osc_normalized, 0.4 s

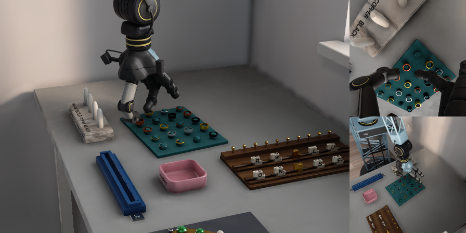R 577 107 819, 3 3 -100, 63 78 4, 35, tips 0 -31 158, 30 125 156, 0 28 160, -30 125 156. Base. Camera 376 -1213 1390, 19 90 -40, 98 -21 0

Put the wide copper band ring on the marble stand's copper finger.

[-0.001, 0.005, -0.075, 0.000, 0.000, 0.000, 0.71, 0.000, 0.028, 0.000, 0.000, 0.000, 0.000, 0.000, -0.040, 0.000, 0.000, 0.000, 0.000, 0.000, 0.000, 0.000]
